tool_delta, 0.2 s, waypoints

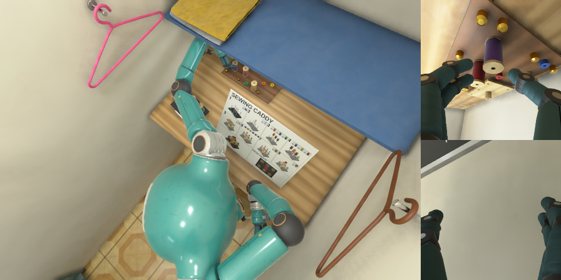R 85 964 -161, 6 1 -100, 36 93 3, 126, tips 0 -75 146, 12 74 147, -12 74 147. L -6 990 749, 49 87 -9, 17 0 98, 46, tips 0 32 145, 12 -31 147, -12 -31 146. Base. Camera 1073, -12 95 29, 99 13 0

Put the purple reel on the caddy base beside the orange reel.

R500500500 L494506504499499501501t500500500i500499500m500499500 B500500500
